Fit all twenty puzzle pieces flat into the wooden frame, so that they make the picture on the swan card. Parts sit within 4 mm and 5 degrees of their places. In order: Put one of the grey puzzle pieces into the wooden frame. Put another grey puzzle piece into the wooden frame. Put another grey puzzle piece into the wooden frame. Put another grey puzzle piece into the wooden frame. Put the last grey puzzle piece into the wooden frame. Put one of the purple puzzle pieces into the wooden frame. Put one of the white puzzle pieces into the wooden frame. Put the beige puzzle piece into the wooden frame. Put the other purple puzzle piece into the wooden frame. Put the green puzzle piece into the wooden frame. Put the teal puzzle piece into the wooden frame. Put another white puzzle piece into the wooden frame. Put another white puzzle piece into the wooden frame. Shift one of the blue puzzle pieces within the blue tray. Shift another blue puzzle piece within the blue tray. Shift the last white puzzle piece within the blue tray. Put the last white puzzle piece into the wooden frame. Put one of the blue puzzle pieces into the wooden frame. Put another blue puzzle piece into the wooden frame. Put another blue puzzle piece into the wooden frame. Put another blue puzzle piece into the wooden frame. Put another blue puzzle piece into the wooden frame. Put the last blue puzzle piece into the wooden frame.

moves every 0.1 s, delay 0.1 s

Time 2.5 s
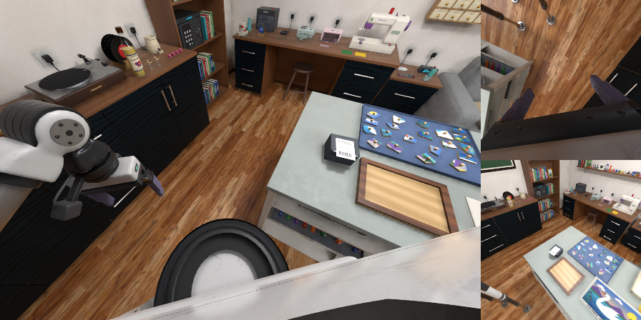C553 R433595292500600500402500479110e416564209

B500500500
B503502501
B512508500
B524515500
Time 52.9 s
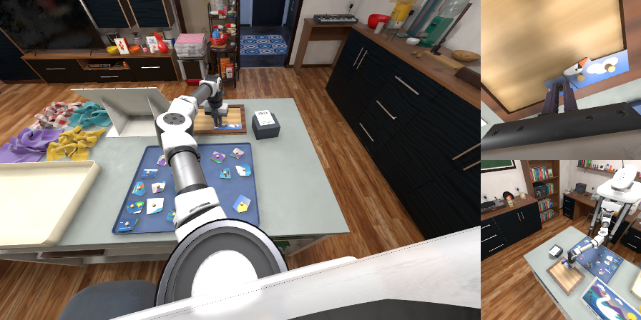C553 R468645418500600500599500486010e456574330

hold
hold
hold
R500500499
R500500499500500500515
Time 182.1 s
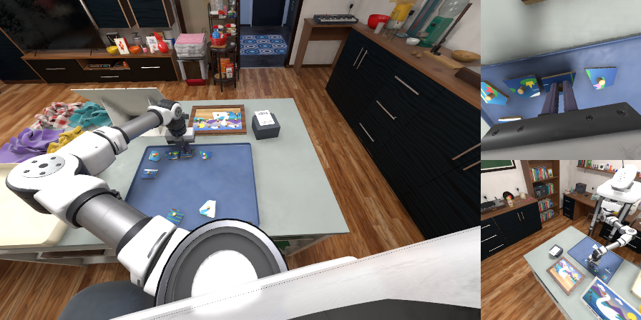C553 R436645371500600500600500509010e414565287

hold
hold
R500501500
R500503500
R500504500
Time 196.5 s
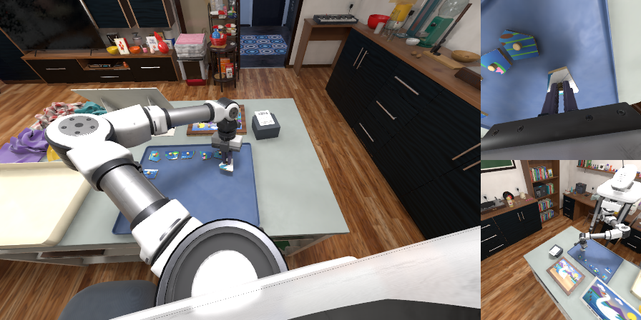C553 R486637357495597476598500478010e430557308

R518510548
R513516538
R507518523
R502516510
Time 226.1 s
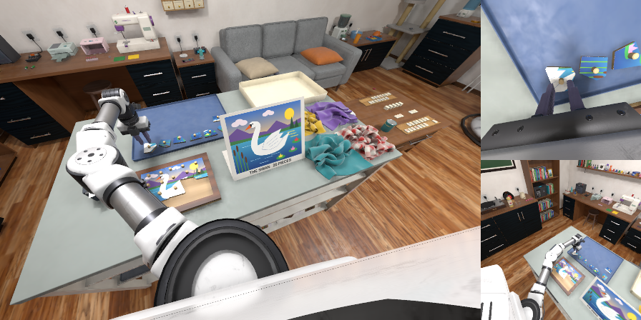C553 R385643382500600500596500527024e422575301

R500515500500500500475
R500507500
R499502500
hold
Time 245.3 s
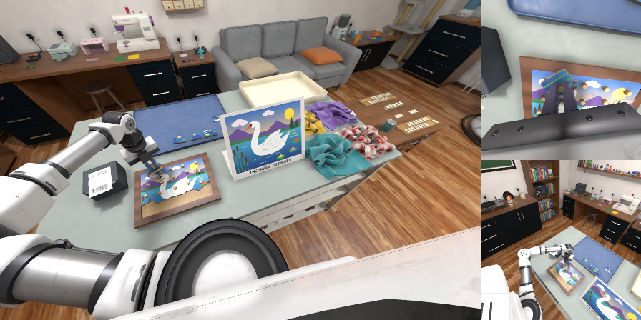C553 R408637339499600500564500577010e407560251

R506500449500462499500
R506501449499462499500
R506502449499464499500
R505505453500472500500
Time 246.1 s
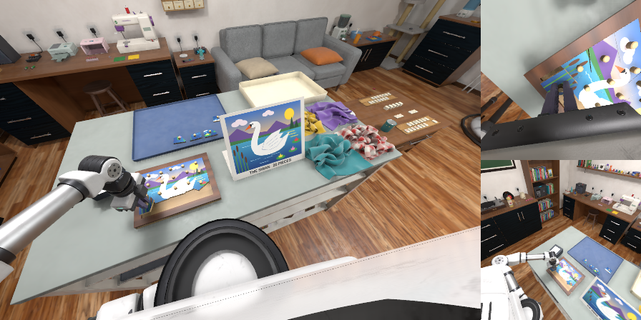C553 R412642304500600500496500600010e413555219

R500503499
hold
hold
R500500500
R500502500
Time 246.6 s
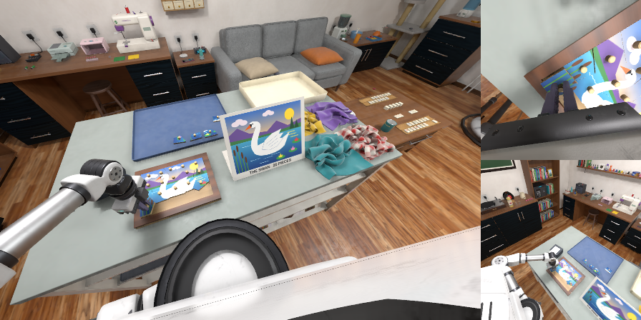C553 R412643304500600500496500600010e413556219

R501503499500501500500
R501504500
R500503500
R500503500
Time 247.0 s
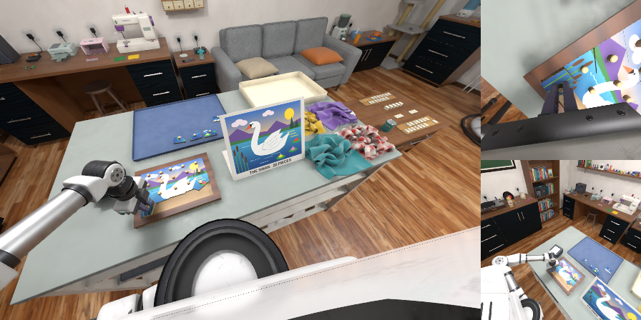C553 R413644304500600500497500600010e413556219

R500503500
R500504500
R499505499
R499504500
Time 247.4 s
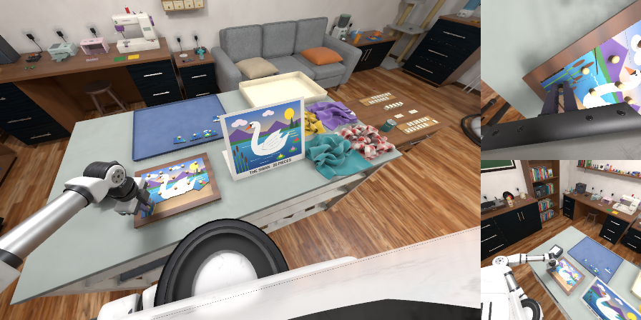C553 R412646304500600500497500600010e412557219

R499503500
hold
R500500500
hold
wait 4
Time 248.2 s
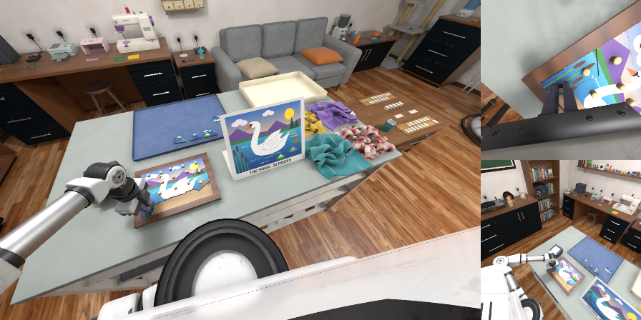C553 R412646304500600500497500600010e412558219

R499500499
R498500499500499500514
R499500500500499500509
hold
hold
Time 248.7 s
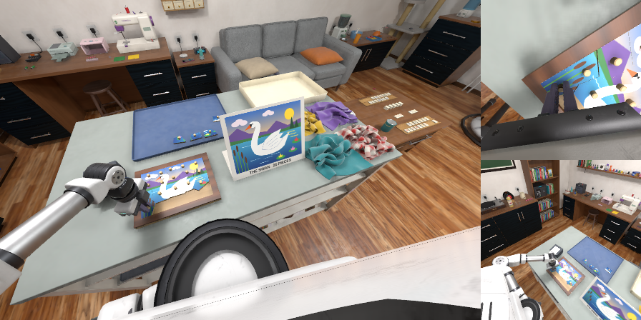C553 R412646304500600500496500600011e412558219

hold
hold
R500499500
R500492501
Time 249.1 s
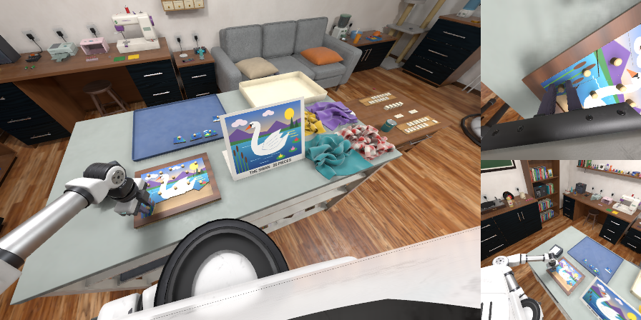C553 R412646304500600500496500600019e412557219

R501484504500501500500
R505480519500504500500
R510481535500509500504
R513489548499515500500
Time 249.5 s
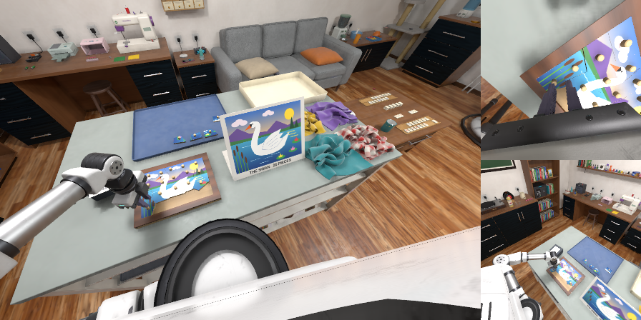C553 R414638312500600500503500600019e411554226

R515496556500520500500
R516499559500523500500
R516499559500523500500
R517500559500523500500
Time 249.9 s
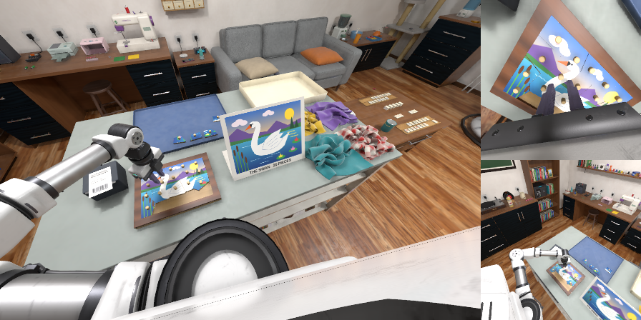C553 R420637337500600499535501594023e407557251

R517501559501523500500
R516500559501523500500
R516500558501523500500
R516500559501523501500
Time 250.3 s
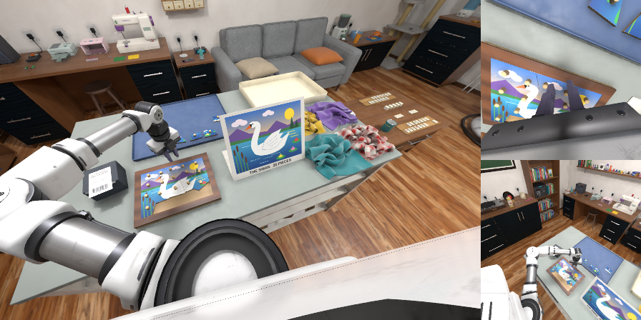C553 R427637360501600499562500579023e409560271

R515500559501524501504
R515500558501523500500
R515501557501522500500
R513502550501517501500
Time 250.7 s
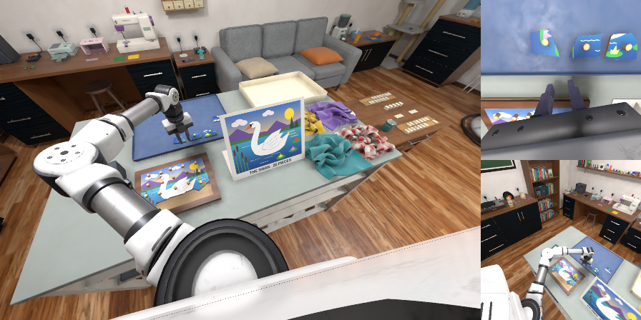C553 R434637388501600499587500549027e422566301

R511503542501511501497
R507505530501506500500
R503506518
R500504508
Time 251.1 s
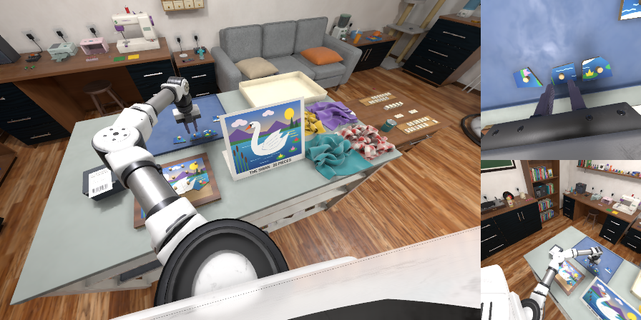C553 R438639402501600500592500539027e432570313

R500501502500499501500
R499500500
hold
hold
hold
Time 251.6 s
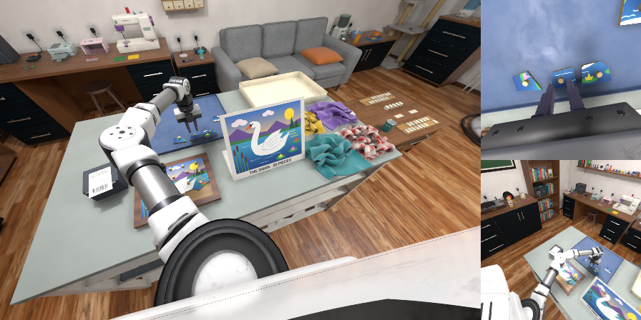C553 R438639403500600500592500540024e433570314

R499505500
R499511500
R500516500
R500516500
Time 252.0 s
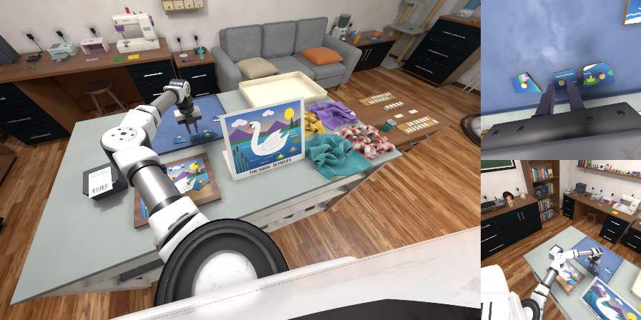C553 R438644403500600500592500540024e433572314

R500513500
R500509500500500500476
R500505500
R500501500
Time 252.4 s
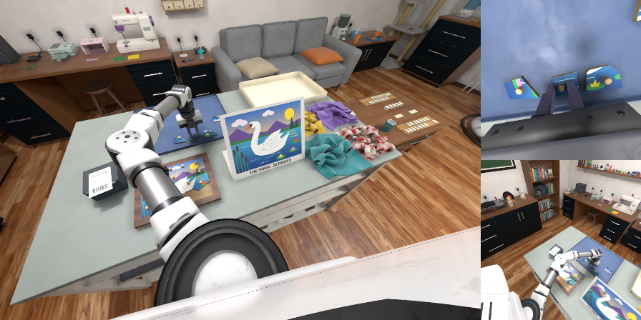C553 R438648403500600499592500540014e434574314

hold
R500498500
R500491500
R499483497
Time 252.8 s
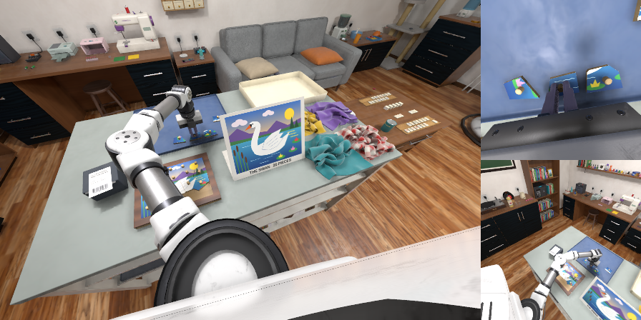C553 R438646403500600500592501540010e433574314

R497478484
R495477468
R492483454500501499500
R491492444e465489449
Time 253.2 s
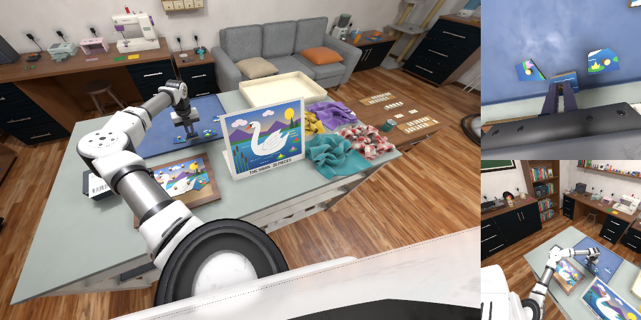C553 R436637390499600500592501539010e423566302

R491498440e468492445
R490500439e473493445
R490500439499501500500
R491500439
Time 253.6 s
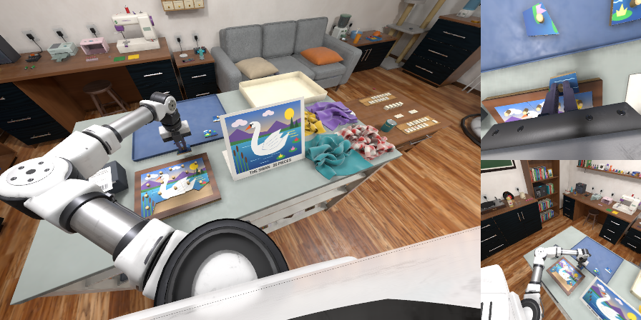C553 R432637367500600500592500539010e413564284

R491501439
R490501439
R490500439499501499500
R490500440
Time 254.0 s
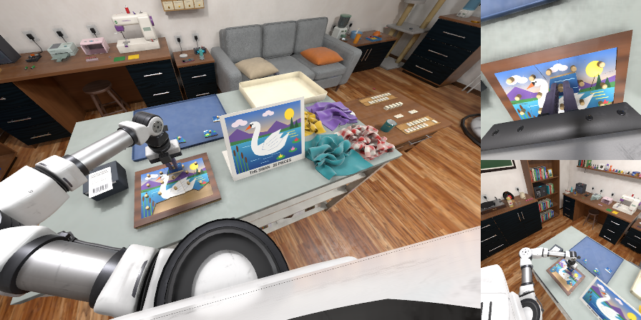C553 R428637341499600500593500538010e407560259

R490501440
R491502442500501500500
R492505449e510501446
R493508459
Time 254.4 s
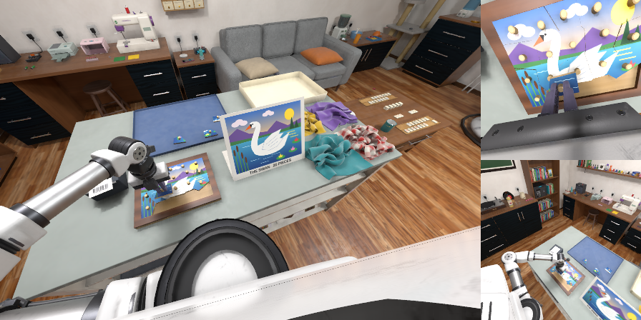C553 R424638313500600501593500536010e410558227

R496512474
R498513487
R499508496
R500503499
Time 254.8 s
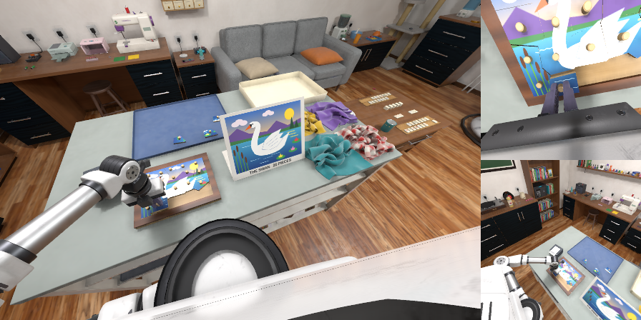C553 R423642306500600500593500536010e412559220

hold
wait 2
R500501501
R501503502500499500500
R501504502
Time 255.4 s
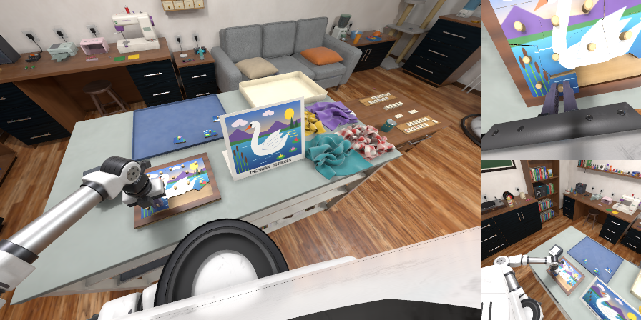C553 R423643306500600500593500537010e411560221

R500503501
R499503500
R500503500
R500503500
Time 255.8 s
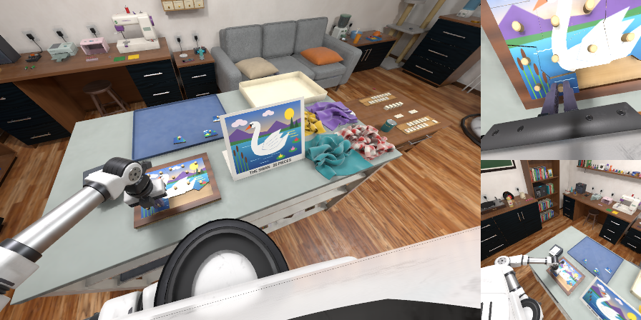C553 R423645306500600500593500537010e411561221

R499504499
R499504499
R500503500
hold
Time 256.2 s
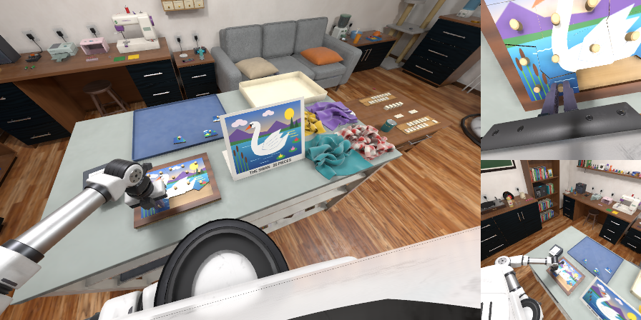C553 R423646306500600500593500537010e411561221

R500500500
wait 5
R500500500500500500515
R500500500500500500509
hold
hold
hold
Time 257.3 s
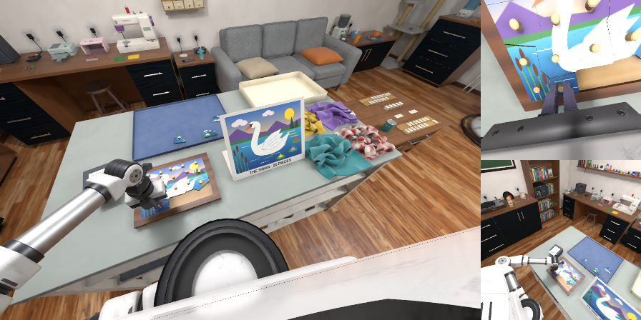C553 R423646306500600500593500537017e411561221

hold
R500498501
R500490502
R502482507
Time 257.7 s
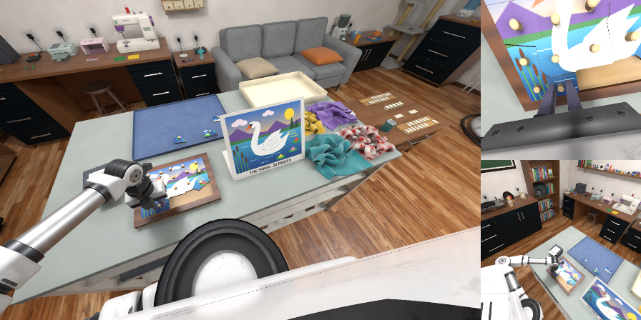C553 R423645306500600500593500537019e411560221

R508480523501501500500
R514483542502502501500
R517491555503504502500
R519497560505504502504
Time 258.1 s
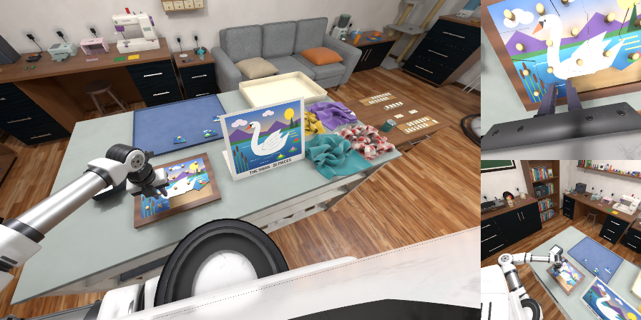C553 R427637319499600502594501535019e408558236

R520499561506504501500
R520499562506505501500
R520500563506505502500
R520500562506504502500
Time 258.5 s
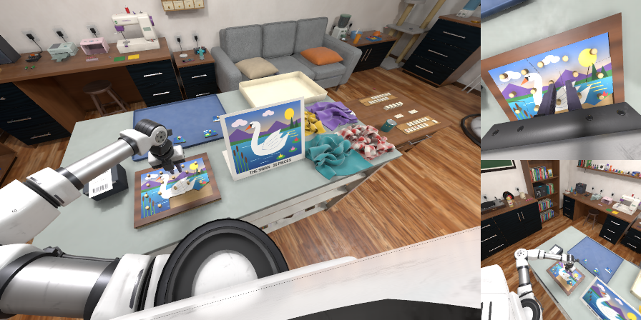C553 R435637346497599510596500528023e407561261

R520500562506504501500
R520500562506504501500
R519501563506505501500
R519501563506505501500
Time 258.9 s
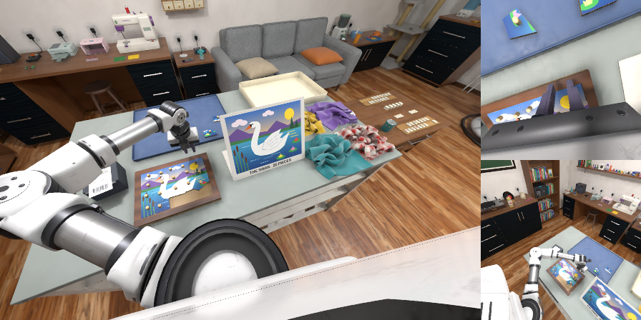C553 R444637374496598518597500522023e413564284

R519500562506504501500
R519500562506504502500
R519500562506504502500
R519501562506505501504
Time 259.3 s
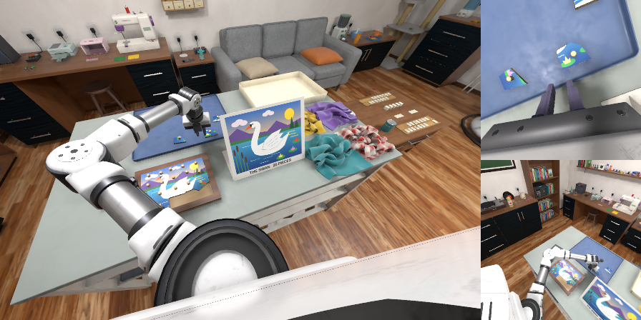C553 R452637401496597525599500516023e425568305

R519500563507505501500
R518500561507504501500
R516501554505503501500
R513502545504502500500
